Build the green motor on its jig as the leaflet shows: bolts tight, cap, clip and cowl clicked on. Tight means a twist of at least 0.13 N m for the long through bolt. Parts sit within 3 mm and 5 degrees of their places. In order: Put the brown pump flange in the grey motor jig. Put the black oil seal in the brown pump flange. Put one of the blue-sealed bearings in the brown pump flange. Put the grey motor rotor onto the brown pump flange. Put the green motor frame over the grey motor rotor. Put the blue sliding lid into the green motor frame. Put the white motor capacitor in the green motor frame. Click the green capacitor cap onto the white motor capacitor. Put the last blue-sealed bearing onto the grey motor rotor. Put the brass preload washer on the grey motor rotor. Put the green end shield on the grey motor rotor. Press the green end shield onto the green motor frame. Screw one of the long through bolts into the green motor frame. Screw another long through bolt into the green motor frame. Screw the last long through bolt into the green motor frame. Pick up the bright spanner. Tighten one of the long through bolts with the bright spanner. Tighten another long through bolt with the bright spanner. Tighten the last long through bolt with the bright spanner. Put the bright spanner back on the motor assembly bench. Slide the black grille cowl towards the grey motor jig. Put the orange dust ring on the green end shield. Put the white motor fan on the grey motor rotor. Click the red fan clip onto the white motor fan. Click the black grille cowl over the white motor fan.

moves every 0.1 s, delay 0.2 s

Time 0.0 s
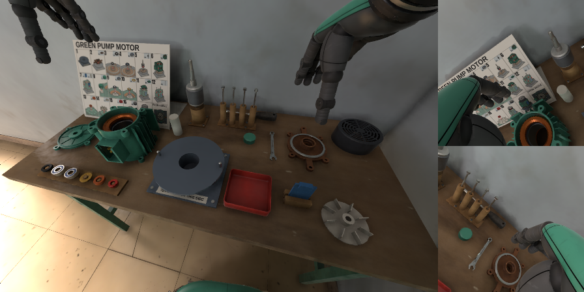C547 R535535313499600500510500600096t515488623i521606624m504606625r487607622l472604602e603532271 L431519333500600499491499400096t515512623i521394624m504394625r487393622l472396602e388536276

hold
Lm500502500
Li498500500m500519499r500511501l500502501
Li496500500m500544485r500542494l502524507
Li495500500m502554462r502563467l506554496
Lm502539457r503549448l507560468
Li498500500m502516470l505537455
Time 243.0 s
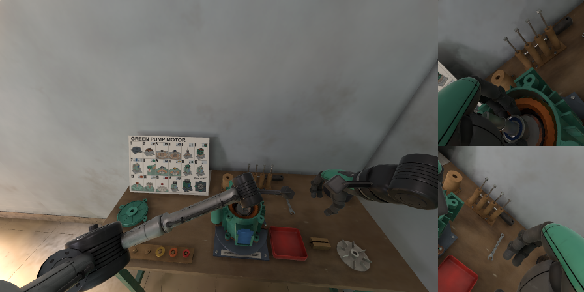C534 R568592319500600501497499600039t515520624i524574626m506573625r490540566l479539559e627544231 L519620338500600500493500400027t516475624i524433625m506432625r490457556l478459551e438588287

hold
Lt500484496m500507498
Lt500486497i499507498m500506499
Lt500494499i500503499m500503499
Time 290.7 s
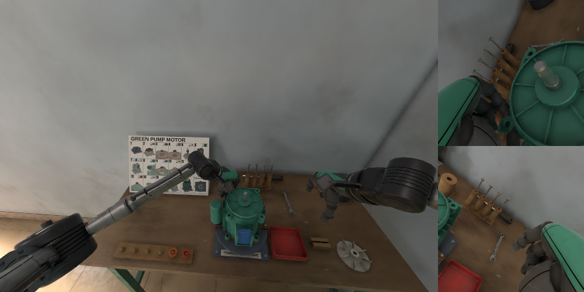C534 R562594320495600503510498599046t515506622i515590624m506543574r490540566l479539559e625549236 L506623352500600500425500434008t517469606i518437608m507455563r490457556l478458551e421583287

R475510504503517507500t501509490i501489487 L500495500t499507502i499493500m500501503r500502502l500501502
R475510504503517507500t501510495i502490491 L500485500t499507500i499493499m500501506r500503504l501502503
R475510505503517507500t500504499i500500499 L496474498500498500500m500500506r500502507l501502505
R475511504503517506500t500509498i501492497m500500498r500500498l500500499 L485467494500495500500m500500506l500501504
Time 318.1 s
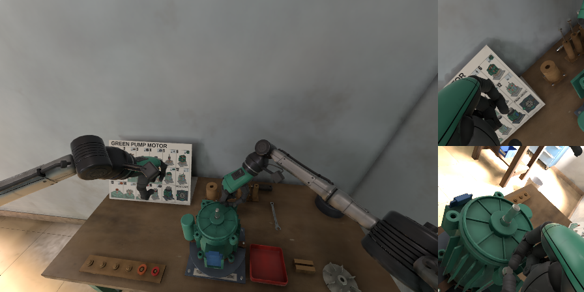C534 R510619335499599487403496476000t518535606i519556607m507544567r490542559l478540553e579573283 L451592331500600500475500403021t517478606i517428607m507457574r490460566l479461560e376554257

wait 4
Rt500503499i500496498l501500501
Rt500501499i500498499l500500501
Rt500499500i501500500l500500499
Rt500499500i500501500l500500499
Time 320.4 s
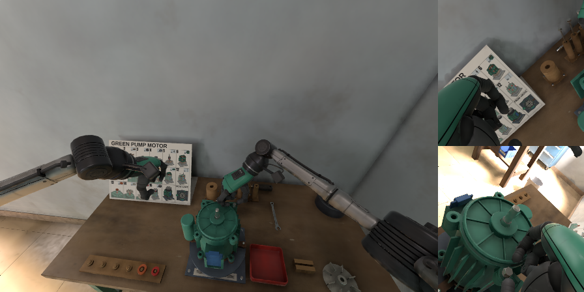C534 R510619335499599487403496476011t517529607i517567608m507543574r490541566l479539559e579573282 L451592331500600500475500403021t517478606i517428607m507457574r490460566l479461560e376554257

R502500501502515499500i499499501
R502500500502517499500
R502499500502519499500
R501499500502519499500
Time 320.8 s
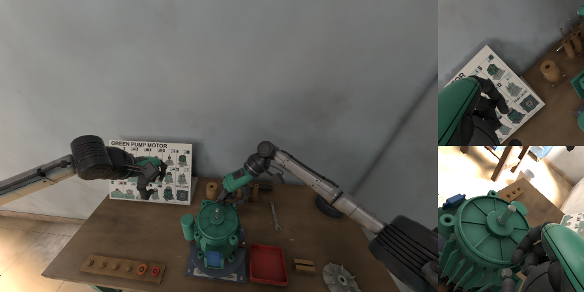C534 R510619335499599488401497487010t517529607i517566608m507543574r490541566l479539559e582574280 L451592331500600500475500403021t517478606i517428607m507457574r490460566l479461560e376554257

R501499500502519498500
R501499500502519498500i500500499
R501499500502519499500
R501499500502519499500
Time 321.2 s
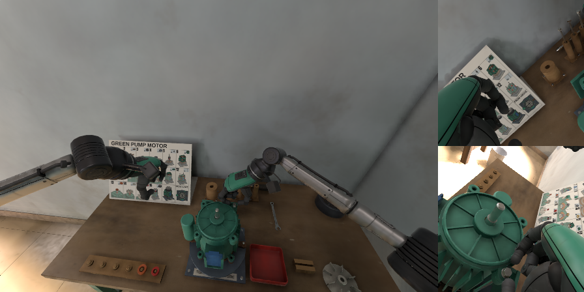C534 R510618335498600491401499516010t517529607i517565609m507543574r490541566l479539559e589576274 L451592331500600500475500403021t517478606i517428607m507457574r490460566l479461560e376554257

R501500499502519499500
R501501500502519498500
R501502500502519498500
R501502500502519499500
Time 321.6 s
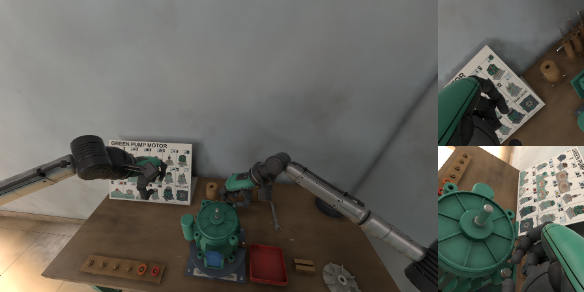C534 R511618335498600495409500541010t517529607i517565608m507543574r490541566l479539559e593577270 L451592331500600500475500403021t517478606i517428607m507457574r490460566l479461560e376554257

R501502500502518499500
R501502500502517499500
R500501500502515498500
R500501500501513498500
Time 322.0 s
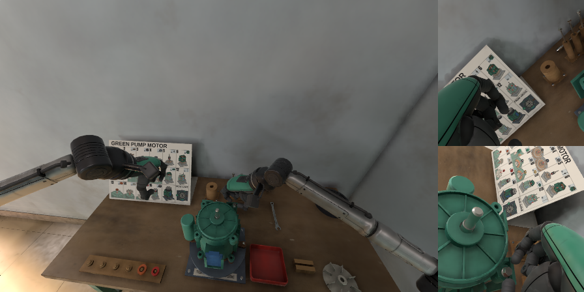C534 R511619336498600498422500563010t517529607i517565608m507543574r490541566l479539559e595579268 L451592331500600500475500403021t517478606i517428607m507457574r490460566l479461560e376554257

R500501500501511499500
R500501500501509500500
R500500500501505500500
hold
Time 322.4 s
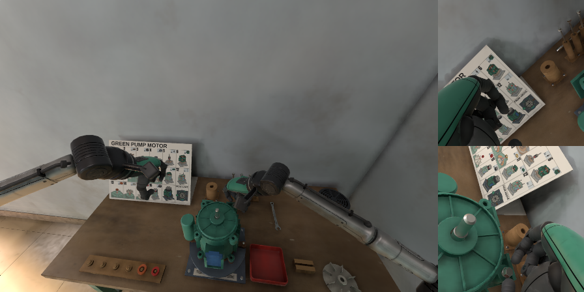C534 R511619336500600499434500575010t517529607i517565608m507543574r490541566l479539559e594580267 L451592331500600500475500403021t517478606i517428607m507457574r490460566l479461560e376554257

hold
R500500498e502497501
R500500497
R500500497
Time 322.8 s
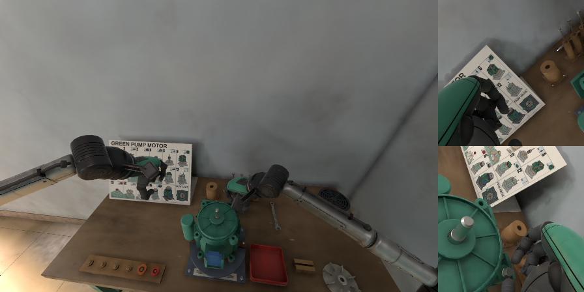C534 R511619336500600500437500578010t517529607i517565608m507543574r490541566l479539559e594581266 L451592331500600500475500403021t517478606i517428607m507457574r490460566l479461560e376554257

hold
hold
hold
R500499499
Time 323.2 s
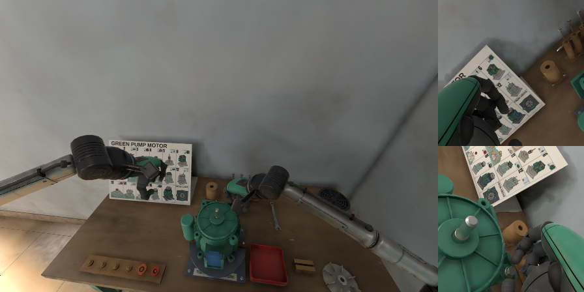C534 R511620335500600500437500578010t517529607i517565608m507543574r490541566l479539559e595580266 L451592331500600500475500403021t517478606i517428607m507457574r490460566l479461560e376554257

R500498498
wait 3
Rt501505500i501495500
hold
Rt500504500i500494500
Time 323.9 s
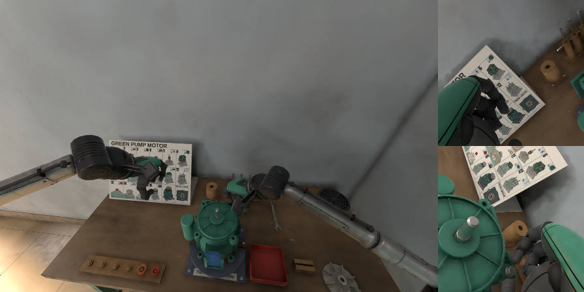C534 R511619334500600500437500578010t517529607i517565608m507543574r490541566l479539559e595580266 L451592331500600500475500403021t517478606i517428607m507457574r490460566l479461560e376554257

Ri501494500
Rt500501500i501494500
Rt500502500i500500499
Rt500503500
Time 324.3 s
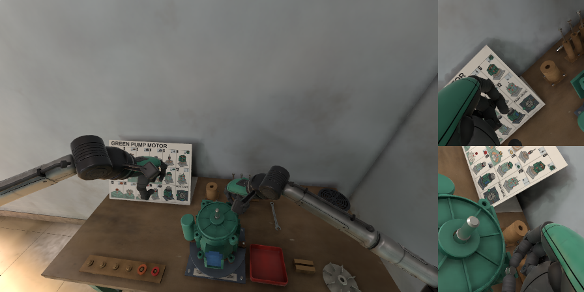C534 R511619334500600500437500578002t518534607i518559609m507543574r490541566l479539559e595580266 L451592331500600500475500403021t517478606i517428607m507457574r490460566l479461560e376554257

Rt500501498i500495497
Rt500502498i501493498m500500497r500500497l500501498
Rl501501498
Rm500500497r500500497l501500497
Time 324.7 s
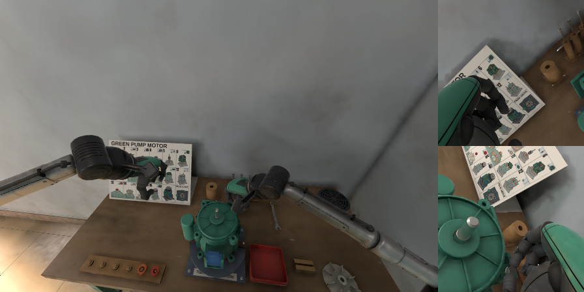C534 R511619334499600500437500578000t517535606i518558608m507543574r490541566l479539559e595580266 L451592331500600500475500403021t517478606i517428607m507457574r490460566l479461560e376554257

Rt501504498i501494497m500500497r500500497l500500498
Rt501505497i501494497m500500497l500500498
Ri502493497m500500497r500500497l500501498
Rt501506497i502492496m500500497
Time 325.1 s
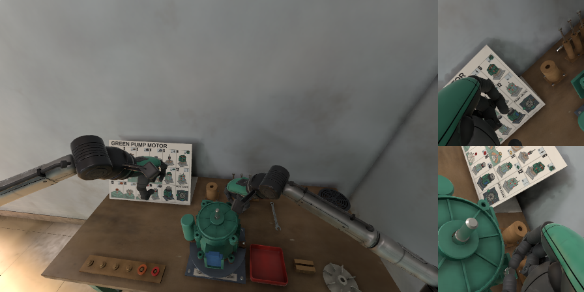C534 R511619334499600500437500578001t517535606i518557608m507543569r490540561l479539555e595580266 L451592331500600500475500403021t517478606i517428607m507457574r490460566l479461560e376554257

Rm500500497r500501498l500501498
R500501498t501507496i501491495r500501498
Rt501508496m500501498r500501498l500501498
hold
Rm500501498r500501498
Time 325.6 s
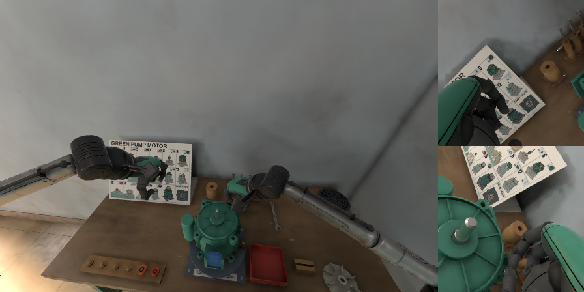C534 R511619335499600500437500578001t518535606i520557608m507544565r490541558l478541553e595580266 L451592331500600500475500403021t517478606i517428607m507457574r490460566l479461560e376554257

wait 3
Rt501506497i501496497m500500501r500500501l500500501
Rt500498500i500504500m500500502r500499502l500500502
Rt499498500i501505500m500500503r500499503l500499502
Rt496498500i503503500m500500503l501499502
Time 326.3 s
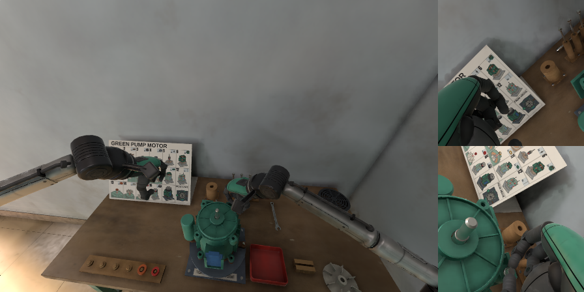C534 R511619334500600500437500578001t518535606i520558608m507545564r490542558l478541552e595580266 L451592331500600500475500403021t517478606i517428607m507457574r490460566l479461560e376554257

Rt493500500i506500500m500500503r500500502
Rt492501500i507497500l500500502
Rt495502500i505496500r500500502
Rt500504499i500494499m500500501l500500501
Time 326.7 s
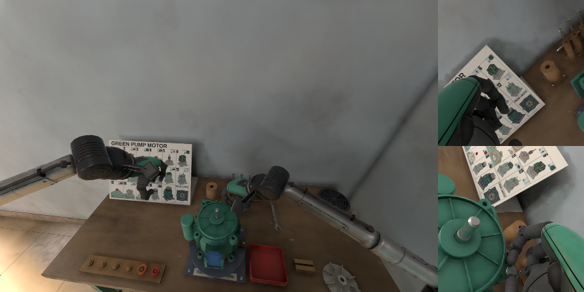C534 R511619334500600500437500578004t512534606i525560608m507545567r490541560l479540554e595580266 L451592331500600500475500403021t517478606i517428607m507457574r490460566l479461560e376554257

Rt505509498i495491497
Rt507511496i494489495m500500501
Rt507508498l501500501
Rt508507497m500500501r500500501
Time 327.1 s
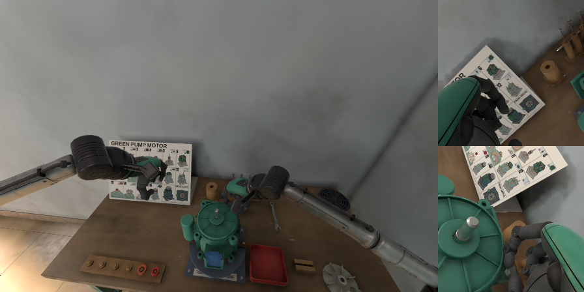C534 R511619334499600500437500578000t511538606i525554607m507545569r490541562l478540556e595580266 L451592331500600500475500403021t517478606i517428607m507457574r490460566l479461560e376554257

Rt507507496
Rt507508495
Rt507508495
hold
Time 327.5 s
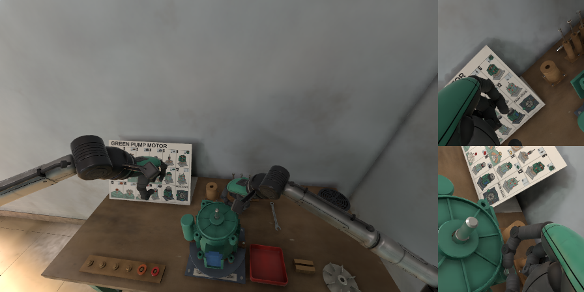C534 R511619334499600500437499578000t514537606i526554608m507545570r490541563l479540557e595580266 L451592331500600500475500403021t517478606i517428607m507457574r490460566l479461560e376554257

Rt505509494i494492495
Rt505510494
hold
Rt501498500i499502500
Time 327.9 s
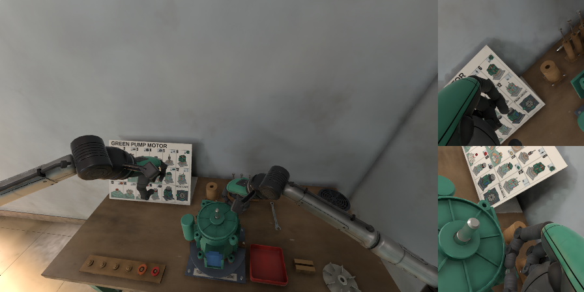C534 R510619334499600500437499577000t519537606i519556608m507545570r490541563l479540557e595580266 L451592331500600500475500403021t517478606i517428607m507457574r490460566l479461560e376554257

Rt500496499i499506500m500500501
Rt499495500
Rt497497500i502504500
Rt493499500i506500500
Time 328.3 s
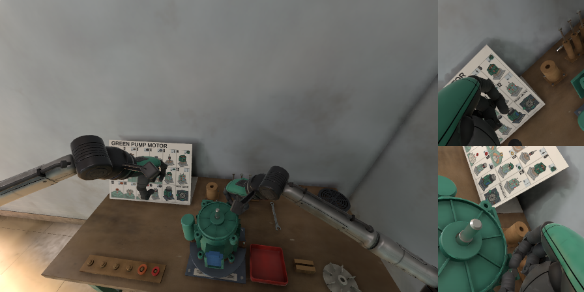C534 R511619334500600500437500578004t520534605i518560608m507545570r490541563l479540557e595580266 L451592331500600500475500403021t517478606i517428607m507457574r490460566l479461560e376554257

Rt491501500i509498500
Rt491502500i508497500
Rt496503500i503495499
Rt503508499i497492498
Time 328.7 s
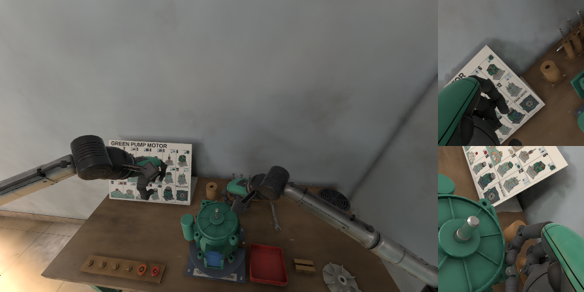C534 R511619334500600500437500578004t511534606i527559608m507545571r490541563l479540557e595580266 L451592331500600500475500403021t517478606i517428607m507457574r490460566l479461560e376554257

Rt507511497i494488496
Rt508509497i494490496
Rt507507497
Rt507507496i496492495
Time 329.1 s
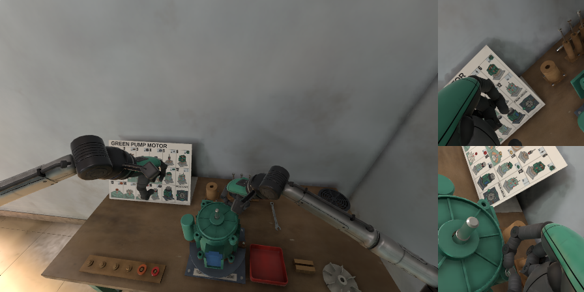C534 R511619334499600500437500578000t512538606i525554608m507545571r490541563l479540557e595580266 L451592331500600500475500403021t517478606i517428607m507457574r490460566l479461560e376554257

Rt507509495i500492495
Rt507509494i500492495
Ri498491494
Rt506510494
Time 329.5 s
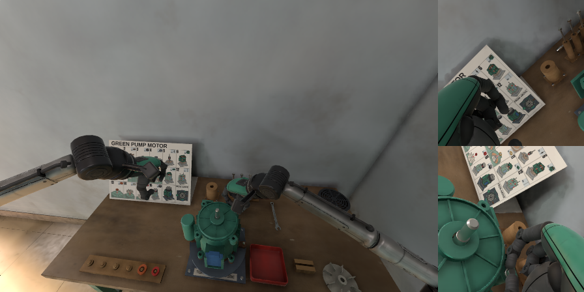C534 R511619334499600500437499578000t515537607i523555608m507545571r490541563l479540557e595580266 L451592331500600500475500403021t517478606i517428607m507457574r490460566l479461560e376554257

Rt506510494
hold
Rt503499499i498501500
Rt503498499i498503500
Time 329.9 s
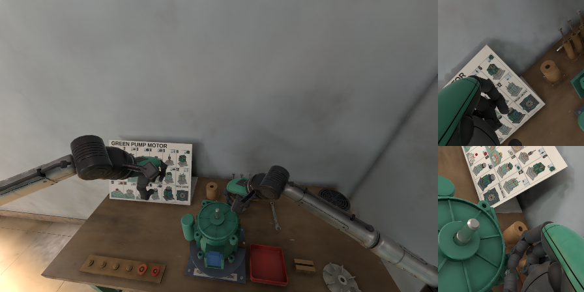C534 R511619334499600500437499578000t517536607i520556608m507545571r490541563l479540557e595580266 L451592331500600500475500403021t517478606i517428607m507457574r490460566l479461560e376554257

Rt503497499i498505500
Rt500497500i500504500
Rt495498500i504502500
Rt491500500i508499500
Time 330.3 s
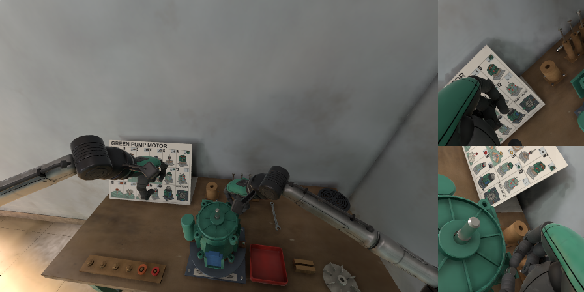C534 R511619334500600500437500578005t520533606i518561608m507545571r490541563l479540557e595580266 L451592331500600500475500403021t517478606i517428607m507457574r490460566l479461560e376554257

Rt490502500i509497500
Rt494503500i505496499
Rt500506499i499493498
Rt506510497i495489496
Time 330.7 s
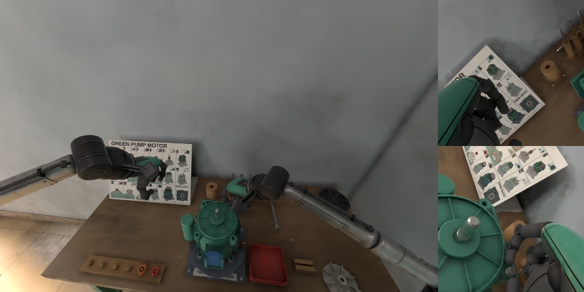C534 R511619334500600500437500578003t509534606i528559608m507545571r490541563l479540557e595580266 L451592331500600500475500403021t517478606i517428607m507457574r490460566l479461560e376554257

Rt507511496i494489495
Rt507507497
Ri496492496
Rt508508496i498492496
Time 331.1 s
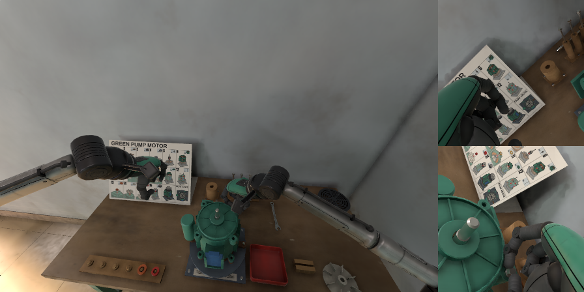C534 R511619334499600500437500578000t511538606i524555608m507545571r490541563l479540557e595580266 L451592331500600500475500403021t517478606i517428607m507457574r490460566l479461560e376554257

Rt507509495
Rt507509494i498491494
Rt507510494
hold
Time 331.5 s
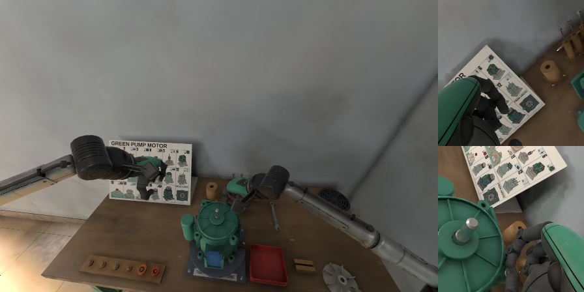C534 R511619334499600500437499578000t515536607i522556608m507545571r490541563l479540557e595580266 L451592331500600500475500403021t517478606i517428607m507457574r490460566l479461560e376554257

Ri501490495
Ri501490495
Rt502498499i498502500
Rt503497499i498505500
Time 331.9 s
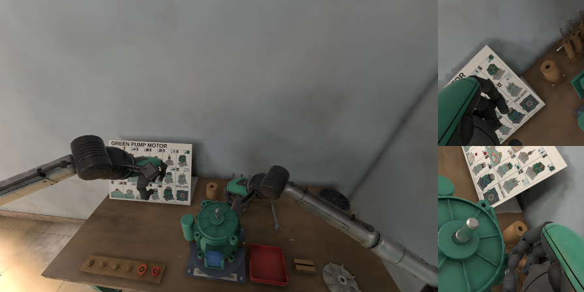C534 R511619334499600500437499578000t518536607i520556608m507545571r490541563l479540557e595580266 L451592331500600500475500403021t517478606i517428607m507457574r490460566l479461560e376554257

Rt502496499
Rt497498500i502503500
Rt493500500i507500500
R500500500t490501500i509498500
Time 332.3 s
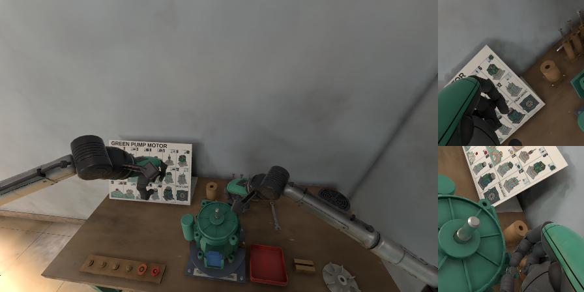C534 R511619334500600500437500578006t519532606i519561608m507545571r490541563l479540557e595580266 L451592331500600500475500403021t517478606i517428607m507457574r490460566l479461560e376554257

Rt492502500i507496500
Rt497504500i502494499
Rt503509498i496491497
Rt507512496i494489495
